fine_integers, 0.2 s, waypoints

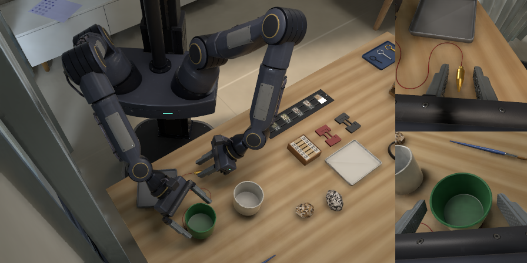R 582 216 55, 31 74 -59, 92 -39 0, 110. L 406 208 34, 17 -73 -67, -97 -23 0, 38. Camera 985 282 1018, -59 -8 -80, -11 99 -2
58187,21629,5532,-20224,-13450,-10228,11000,40560,20831,3446,19451,-15398,8654,3782

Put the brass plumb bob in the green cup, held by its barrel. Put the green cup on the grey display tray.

58636,22763,4251,-20216,-13438,-10272,11000,40651,20328,2206,19470,-15398,8655,3782
